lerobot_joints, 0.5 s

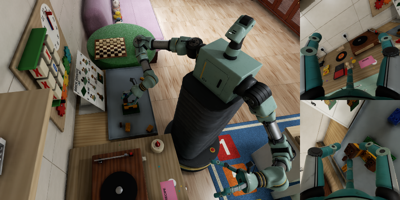R joints 70 62 -106 131 44 -103 -39, 480 -356 134, 67 -30 -68, -63 26 -73, 53, tips 0 -35 146, 30 17 146, -30 17 147. L joints -16 44 38 121 -91 55 -142, 449 379 348, 84 -53 -7, -53 -85 3, 142, tips 0 82 147, 71 -41 147, -71 -41 147. Torso joints 373. Base. Camera 802 335 1138, -36 -47 -80, -82 57 3
{"right_j1.pos": 69.6, "right_j2.pos": 61.6, "right_j3.pos": -106.0, "right_j4.pos": 131.3, "right_j5.pos": 44.3, "right_j6.pos": -102.9, "right_j7.pos": -39.5, "right_grip.pos": 38, "right_thumb_x.pos": 0.0, "right_thumb_y.pos": -34.7, "right_thumb_z.pos": 146.1, "right_index_x.pos": 30.1, "right_index_y.pos": 17.1, "right_index_z.pos": 146.3, "right_middle_x.pos": -30.4, "right_middle_y.pos": 16.9, "right_middle_z.pos": 146.6, "left_j1.pos": -16.5, "left_j2.pos": 44.4, "left_j3.pos": 38.1, "left_j4.pos": 121.5, "left_j5.pos": -90.9, "left_j6.pos": 54.6, "left_j7.pos": -142.3, "left_grip.pos": 100, "left_thumb_x.pos": 0.0, "left_thumb_y.pos": 82.0, "left_thumb_z.pos": 146.6, "left_index_x.pos": 71.1, "left_index_y.pos": -41.0, "left_index_z.pos": 146.5, "left_middle_x.pos": -71.1, "left_middle_y.pos": -41.0, "left_middle_z.pos": 146.5, "t1.pos": 372.8, "forward.pos": 0.0, "left.pos": 0.0, "turn_left.pos": 0.0}

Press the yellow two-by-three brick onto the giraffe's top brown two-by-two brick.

{"right_j1.pos": 71.7, "right_j2.pos": 62.7, "right_j3.pos": -104.8, "right_j4.pos": 133.5, "right_j5.pos": 47.7, "right_j6.pos": -104.7, "right_j7.pos": -40.2, "right_grip.pos": 37, "right_thumb_x.pos": 0.0, "right_thumb_y.pos": -34.5, "right_thumb_z.pos": 146.2, "right_index_x.pos": 30.2, "right_index_y.pos": 16.6, "right_index_z.pos": 146.5, "right_middle_x.pos": -30.6, "right_middle_y.pos": 17.6, "right_middle_z.pos": 146.6, "left_j1.pos": -16.5, "left_j2.pos": 44.4, "left_j3.pos": 38.1, "left_j4.pos": 121.5, "left_j5.pos": -90.9, "left_j6.pos": 54.6, "left_j7.pos": -142.3, "left_grip.pos": 100, "left_thumb_x.pos": 0.0, "left_thumb_y.pos": 82.0, "left_thumb_z.pos": 146.6, "left_index_x.pos": 71.1, "left_index_y.pos": -41.0, "left_index_z.pos": 146.5, "left_middle_x.pos": -71.1, "left_middle_y.pos": -41.1, "left_middle_z.pos": 146.5, "t1.pos": 372.8, "forward.pos": 0.1, "left.pos": 0.1, "turn_left.pos": 0.0}
